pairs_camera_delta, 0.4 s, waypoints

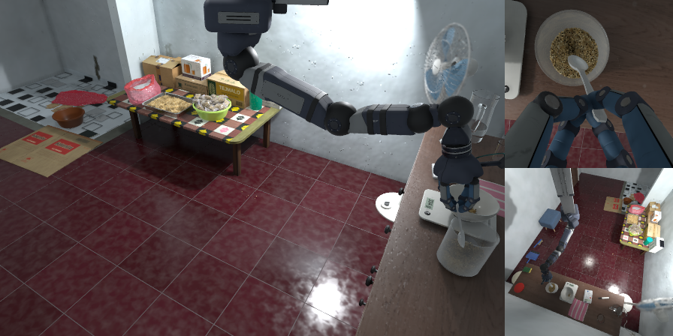R 518 97 847, 27 88 39, -88 39 -26, 0, tips 0 -3 143, 7 0 145, -4 6 145, -9 -1 145. Base. Camera 1172, 2 -81 -59

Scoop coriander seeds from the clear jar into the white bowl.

position x=+10 y=+38 z=+23 rotation rx=-0.4 ry=-0.3 rz=-0.6 thumb thumb_x=+0 thumb_y=+25 thumb_z=-21 index index_x=-32 index_y=+7 index_z=-25 middle middle_x=+3 middle_y=-43 middle_z=-49 ring ring_x=+40 ring_y=+2 ring_z=-37 | base forward=+0 left=+0 turn_left=+0.0
